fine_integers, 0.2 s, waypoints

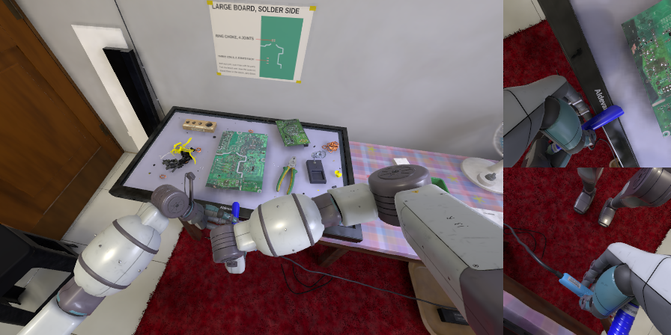R 469 40 523, 68 -8 -73, -72 10 -69, 13, tips 20 42 153, 31 75 154, 6 76 155. L 530 73 614, -3 -92 -39, -3 -39 92, 18, tips 21 -38 153, 29 -77 154, 5 -76 154. Base. Head 0 52. Camera 229 0 1315, 62 0 -78, 0 -100 0
46940,4011,52282,-16719,19004,-7494,1279,2022,4209,15261,3073,7458,15431,636,7599,15497,52950,7348,61437,19684,-520,-48,1811,2102,-3781,15255,2926,-7677,15422,529,-7589,15413,0,0,0,-12,9019

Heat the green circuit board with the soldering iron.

47843,3780,52014,-16927,19552,-7209,0,2462,7117,14154,2955,5573,14715,664,6428,15004,53027,7252,61502,19654,-495,-57,335,2102,-4081,15205,2926,-7476,15372,579,-7289,15313,-3,4,0,-9,9018
